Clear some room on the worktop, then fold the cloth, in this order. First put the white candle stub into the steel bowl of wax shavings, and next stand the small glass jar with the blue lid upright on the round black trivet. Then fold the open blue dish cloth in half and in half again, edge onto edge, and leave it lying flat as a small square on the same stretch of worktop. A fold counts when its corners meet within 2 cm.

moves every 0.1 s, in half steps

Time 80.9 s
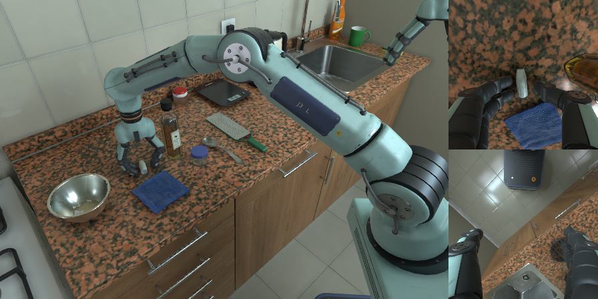C539 R643590466500600500400500507152t500408677i515590678m485590678e694517394 L430658430498600499593502536039t500532676i515470678m485470678e509559400

hold
L498510501t500501501
hold
L498508501
L498504501t500501501
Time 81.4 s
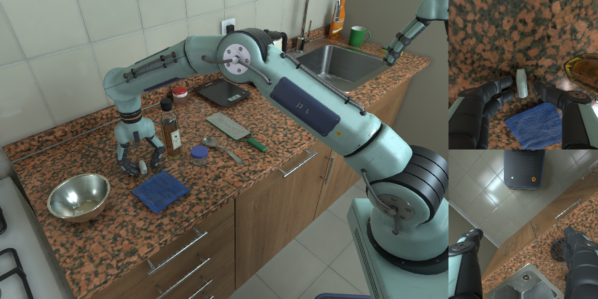C539 R643590466500600500400500507152t500408677i515590678m485590678e694518394 L430658430499600499593501536040t500532676i515470678m485470678e509559400

L500500500
L500500500499500503500
hold
hold
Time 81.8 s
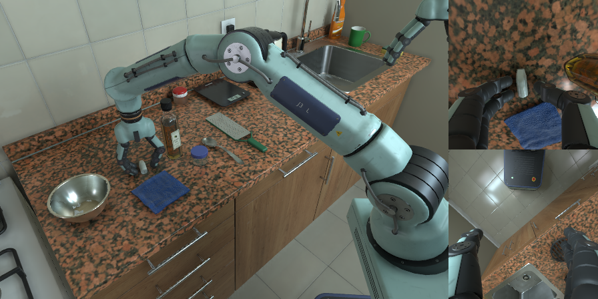C539 R643590467500600500400500507152t500408677i515590678m485590678e694518394 L430658430498600499593502536040t500532677i515470678m485470678e509559400

Lt500500501i500501500m500501500
Lt500496500i500504500m500504500
Lt500494500i500505500m500505500
Lt500494500i500505500m500505500
Lt500494500i500505500m500505500
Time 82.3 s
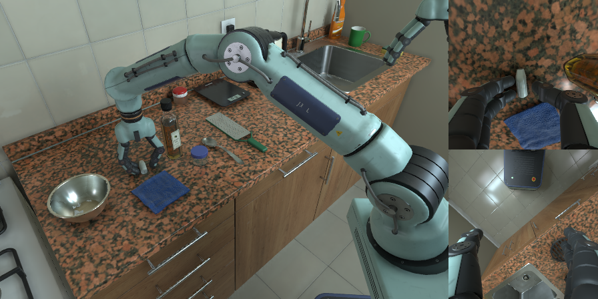C539 R643590467500600500400500507152t500408677i515590678m485590678e694518394 L430658430498600499593502536030t500528677i515475678m485475678e509559400

Lt500494500i500505500m500505500
R500500500 Lt500494499i500505500m500505500
Lt500493499i500505500m500505500
L500502500t500494500i500505500m500505500
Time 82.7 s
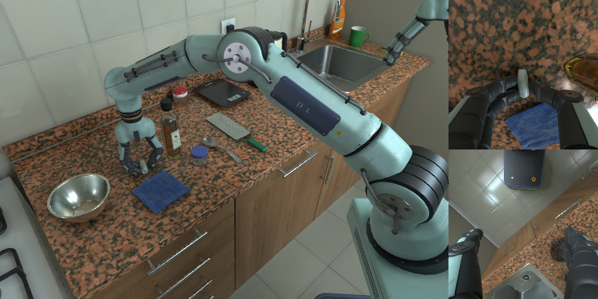C539 R643590467500600500400500507152t500408677i515590678m485590678e694518394 L430658430498600499593502536018t500521677i515481678m485481678e509559400

Lt500495500i500505500m500505500
Lt500499500i500501500m500501500
Lt500496498i500503498m500503498
Lt500492496i500506497m500506497
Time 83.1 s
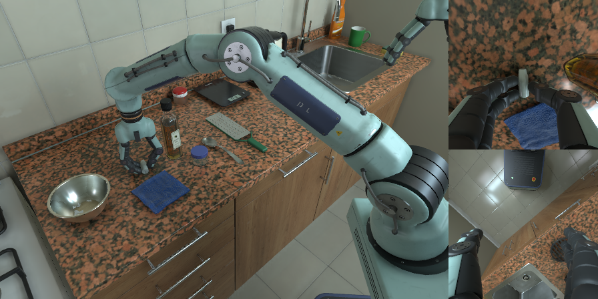C539 R643590467500600500400500507152t500408677i515590678m485590678e694518394 L430658430498600499593502536015t500520677i515482678m485482678e509558401

Lt500490496i500507497m500507497
hold
Li500507498m500507498
hold
hold
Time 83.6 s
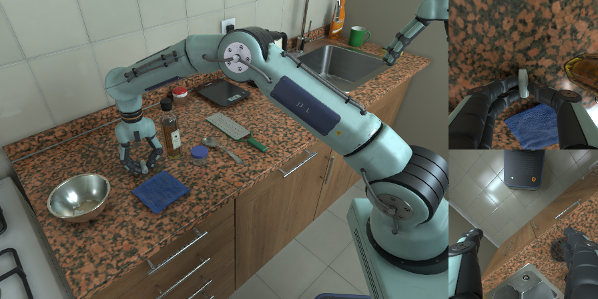C539 R643590467500600500400500507152t500408677i515590678m485590678e694518394 L430658430498600499593503536013t500519676i515483678m485483678e509558401

hold
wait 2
L500494500
L500482500
L500466500
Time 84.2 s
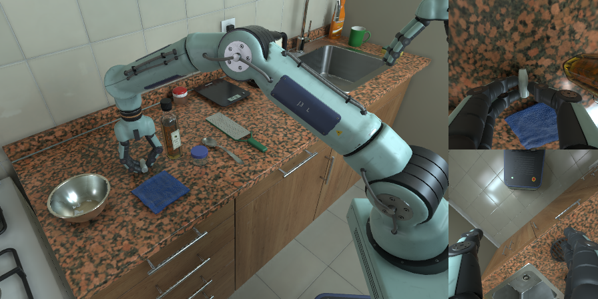C539 R643590467500600500400500507152t500408677i515590678m485590678e694518394 L430656430498600499593503536013t500519676i515483678m485483678e510558400

L500454500
L501452502
L503458501
L503472501
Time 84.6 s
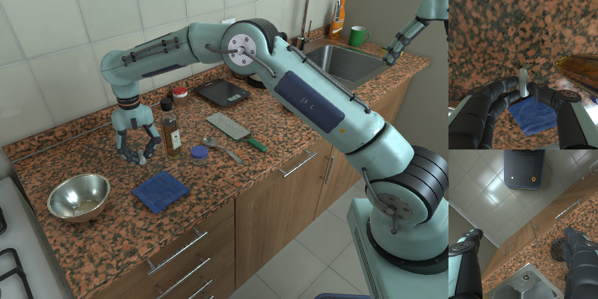C539 R643590467500600500400500507152t500408677i515590678m485590678e694518394 L430647430497600499593503536012t500518676i515483678m485483678e511554399

L500486500
hold
hold
L499498496500502500500
